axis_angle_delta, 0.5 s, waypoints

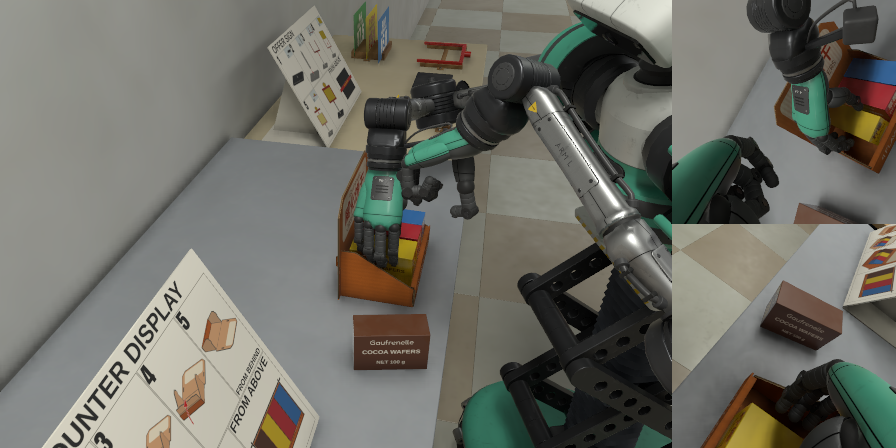R 446 -30 85, -14 -21 -97, 33 91 -24, 49, tips 15 14 125, 21 78 126, 4 78 125, -12 77 122, -27 75 109. L 423 116 239, 4 16 -99, -70 71 8, 29, tips 16 -16 107, 16 -77 107, 6 -44 74, -10 -41 66, -21 -39 60. Base. Camera 626 794 683, -8 -83 -55, -99 10 -1

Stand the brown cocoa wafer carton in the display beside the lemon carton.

right position: -0.7 0.4 3.9; rotation: -0.11 -0.05 0.99 0.5; gripper: 5.9; thumb: 0.0 -0.6 0.0; index: 0.0 0.5 0.0; middle: 0.0 0.6 0.0; ring: 0.0 0.7 -0.1; little: 0.0 1.1 0.0
left position: 0.0 0.0 0.0; gripper: 2.9; thumb: 0.0 0.0 -0.1; index: -0.1 0.0 0.0; middle: 0.0 0.0 0.0; little: 0.0 0.0 0.0
base: 0.0 0.0 0.0
